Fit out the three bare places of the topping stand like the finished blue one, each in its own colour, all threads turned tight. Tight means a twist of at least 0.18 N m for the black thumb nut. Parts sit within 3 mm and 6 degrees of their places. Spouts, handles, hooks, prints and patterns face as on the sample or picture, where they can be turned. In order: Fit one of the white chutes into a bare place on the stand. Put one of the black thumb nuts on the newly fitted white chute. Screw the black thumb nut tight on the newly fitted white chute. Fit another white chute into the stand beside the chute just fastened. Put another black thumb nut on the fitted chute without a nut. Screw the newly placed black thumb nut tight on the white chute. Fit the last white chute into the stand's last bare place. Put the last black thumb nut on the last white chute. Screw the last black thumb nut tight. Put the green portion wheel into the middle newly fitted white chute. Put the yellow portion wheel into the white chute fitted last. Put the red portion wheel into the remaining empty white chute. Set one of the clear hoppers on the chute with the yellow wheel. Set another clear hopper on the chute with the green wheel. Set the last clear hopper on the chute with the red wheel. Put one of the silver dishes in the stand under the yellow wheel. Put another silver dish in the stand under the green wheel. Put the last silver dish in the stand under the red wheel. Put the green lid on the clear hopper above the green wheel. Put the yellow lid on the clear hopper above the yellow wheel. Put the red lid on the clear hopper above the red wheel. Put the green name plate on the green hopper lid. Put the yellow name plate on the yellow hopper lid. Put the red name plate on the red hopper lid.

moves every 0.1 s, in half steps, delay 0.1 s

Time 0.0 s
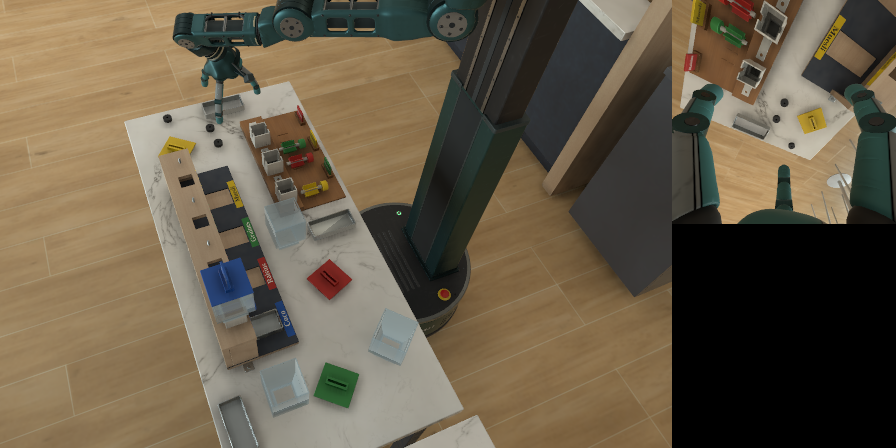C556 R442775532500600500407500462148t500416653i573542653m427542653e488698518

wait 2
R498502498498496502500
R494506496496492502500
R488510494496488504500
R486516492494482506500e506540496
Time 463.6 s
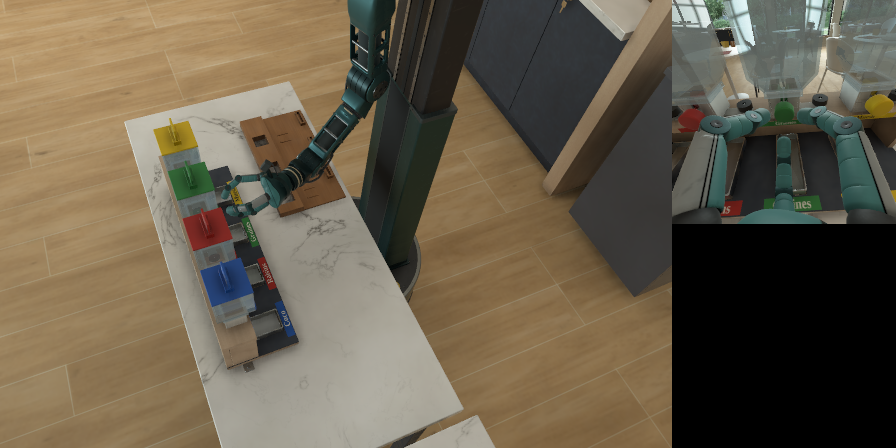C556 R452794456409521464480554582038t500472652i523514653m477513653e536747524

hold
hold
hold
R498500506508500504500
R494500514520496508500
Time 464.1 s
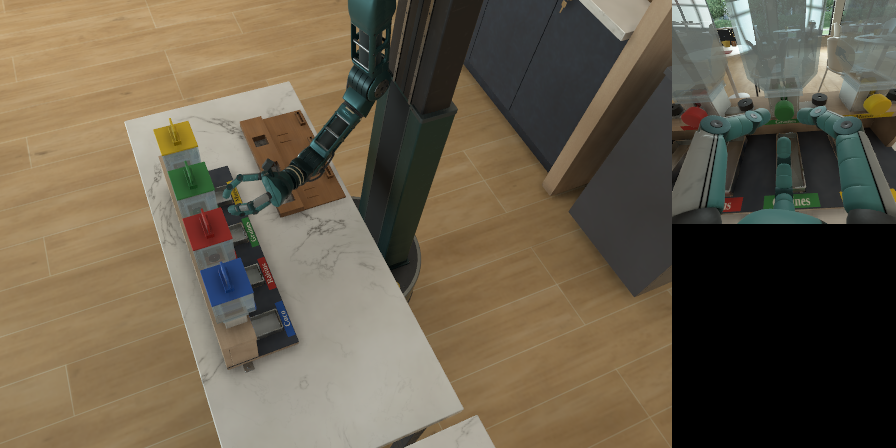C556 R451794456409520464479552583038t500472652i523514653m476514653e536747524

R488498522530494512500
R482498534532494512500
R469496558514498506500
R459496580494502496500
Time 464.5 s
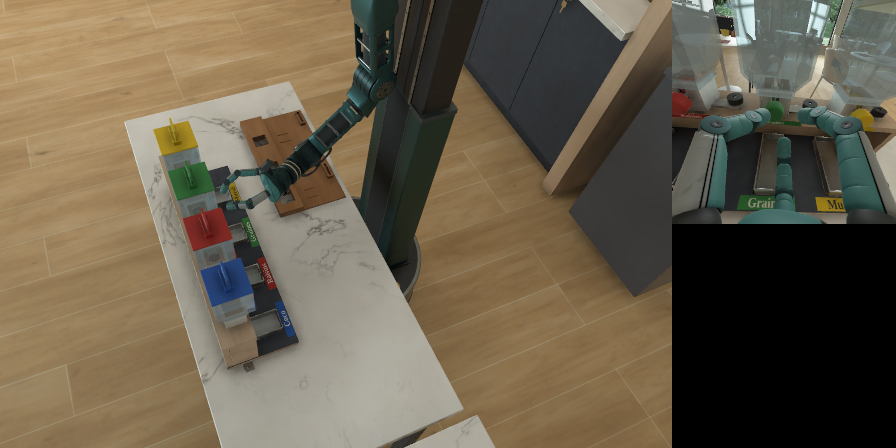C556 R447794464409520465473536589038t500472652i523514653m476514653e541747522

R455498590480504490500
R457498588470506488500
R469498562462508486500
R482500532462510486500
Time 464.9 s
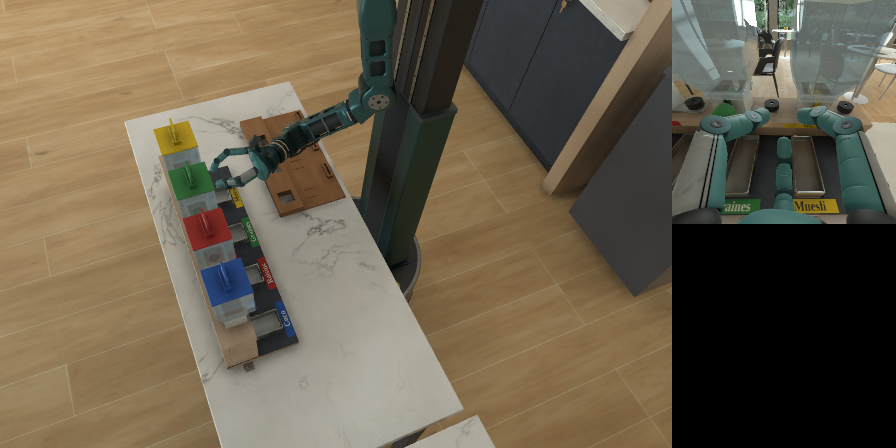C556 R439793481409521463480555581038t500472652i523514653m476514653e537748514

R488504522484506494500
R488508526510500504500
R488510526524496508500
R490510520524494508500
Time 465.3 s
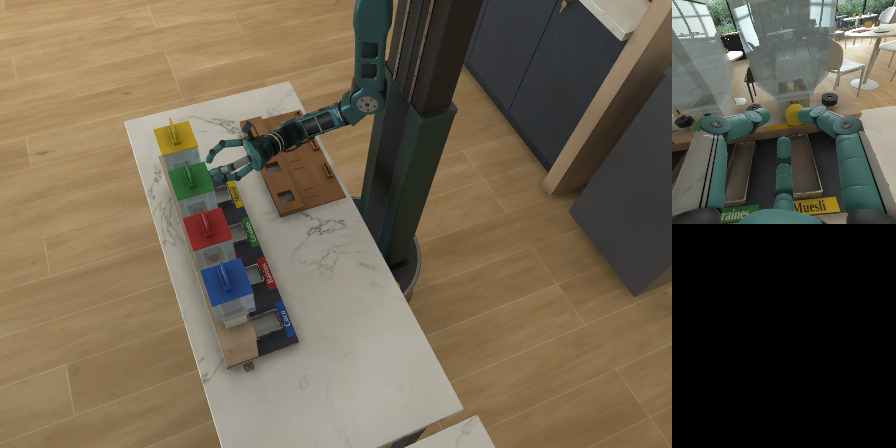C556 R437794485409521464481557580038t500472652i523514653m476514653e534748513

R492504512
R498502504506500502500
hold
R502500500500500500500
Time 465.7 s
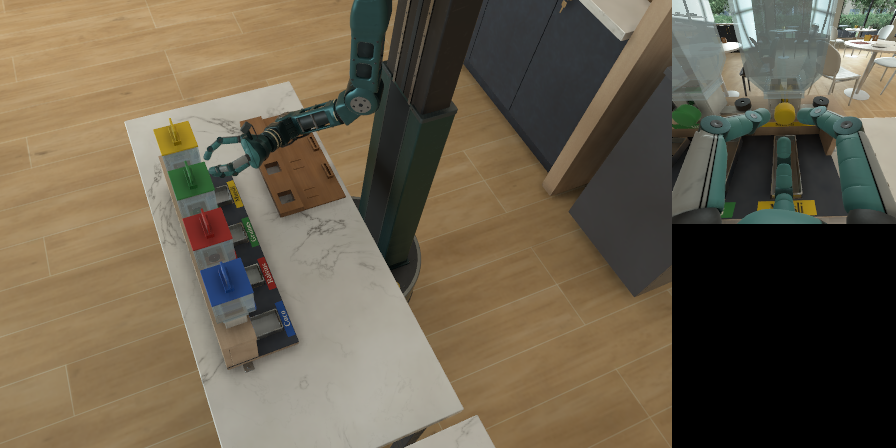C556 R436795487409521464478549584038t500472652i523514653m476514653e533748513

hold
hold
R486502496496500498500
R472504490492498498500
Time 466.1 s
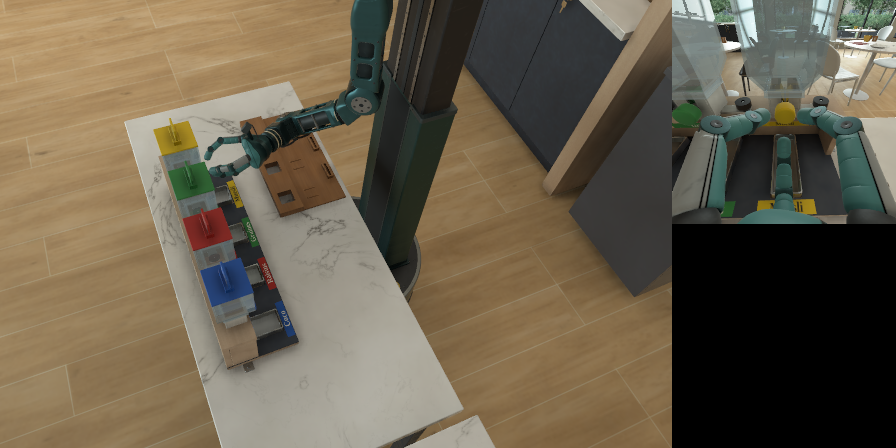C556 R436795487409521464478550584038t500472652i523514653m476514653e531748513

R466506488492498496500
R470506490492498496500
R482504494
hold
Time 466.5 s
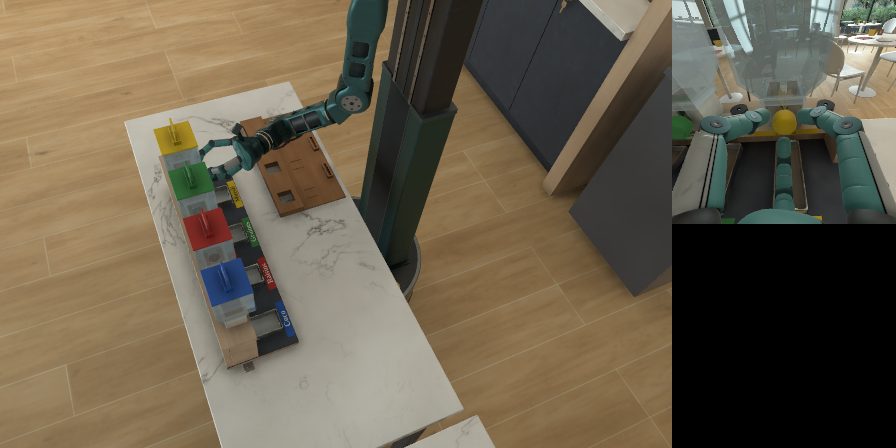C556 R429797485410521461478555581038t500472652i523514653m476514653e524748514

hold
hold
hold
Rt500502500i496498499m503498500
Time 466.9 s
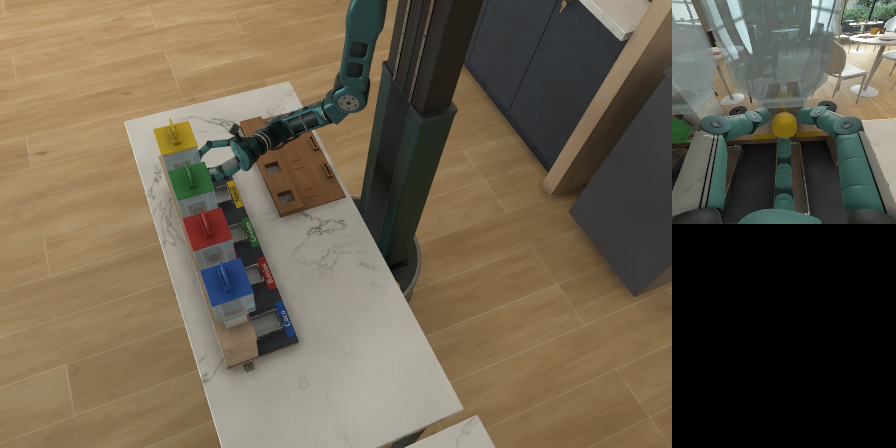C556 R429797485410521461478555581038t500472652i523514653m476514653e524748514

Rt500508500i495497499m505497500
Rt500510501i495497500
Rt500504500i496498500m505497500
Rt500499500i501500500m505497500
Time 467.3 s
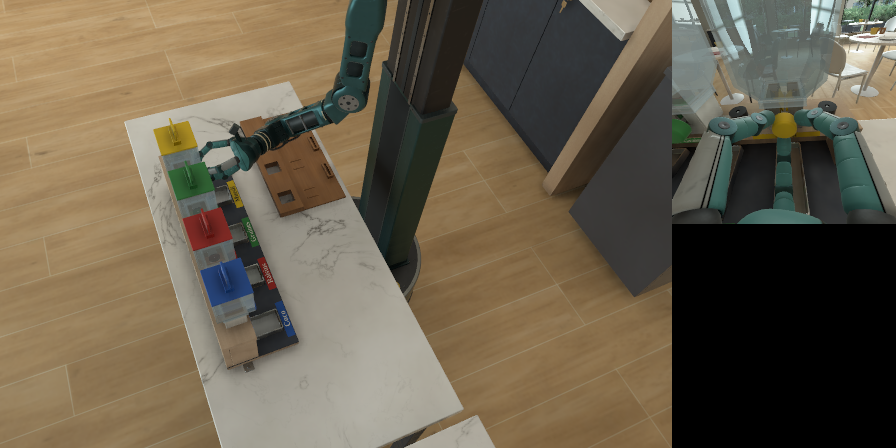C556 R429797485410521461478555581028t500479653i520511653m480511653e524748514

Rt500504498i496498498m504498498
Rt500508497i492495496m507496496
Rt500509497i491494496
hold
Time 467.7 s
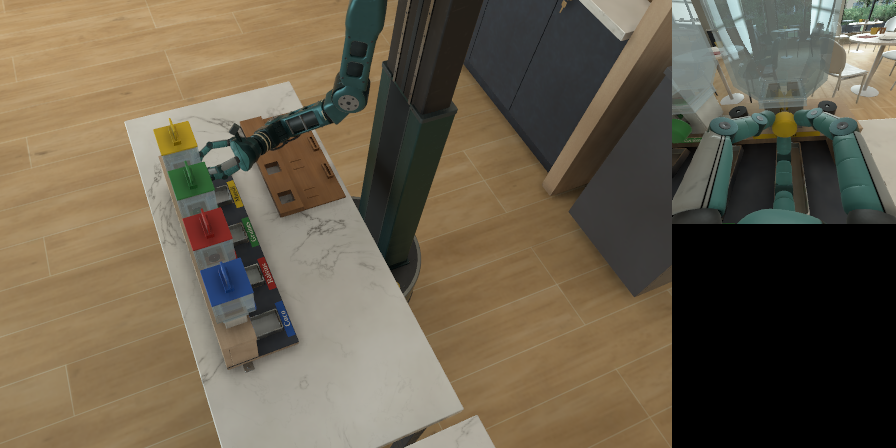C556 R429797485410521461478555581025t500480653i519511652m482510652e524748514

hold
R498500502510498504500
R498500502518496508500
R498500502520494508500
R498500502520496508500
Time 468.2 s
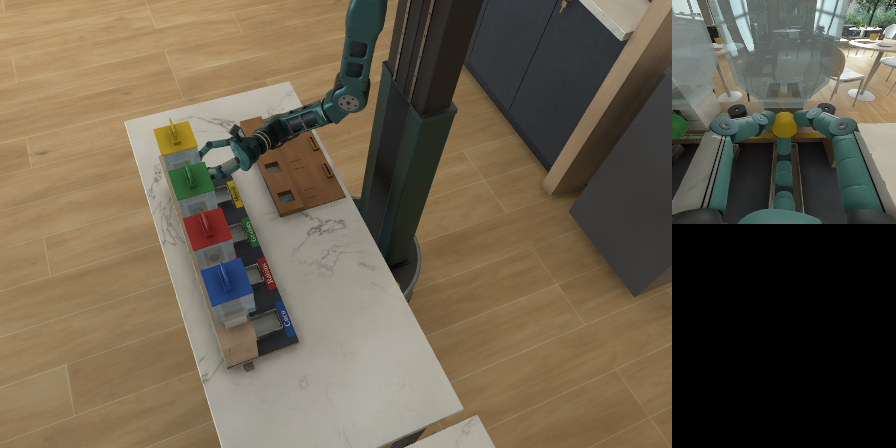C556 R429797485410521461474547584025t500480653i519511652m482510652e524748514

R498500502514498506500
hold
Rt500508497i492494496m507496497
Ri492494496
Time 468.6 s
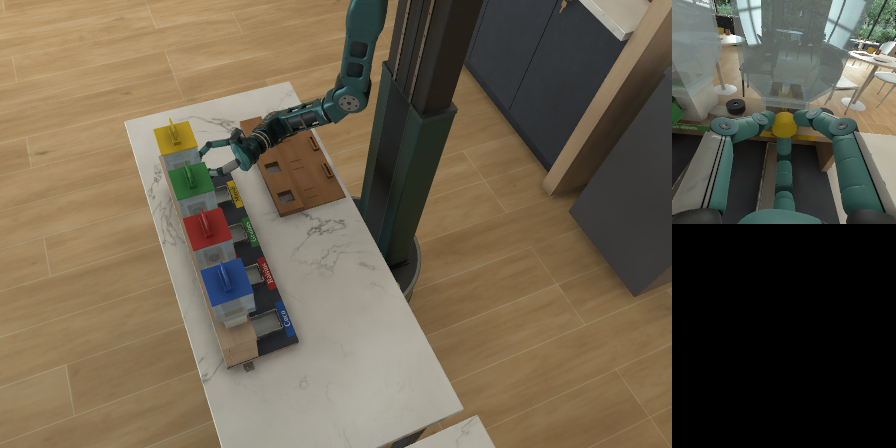C556 R429797485410520461471539587025t500479652i519511652m482510652e524748514

Rt500506497i494495497m506497497
Rt500502499i498498499m502499499
Rt500499500i501500500m499500500
Rt500499500i501501500m499501500
Rt500498500i502501500m498501500
Rt500498500i502501500m498501500
Rt500495500i504502500m496502500
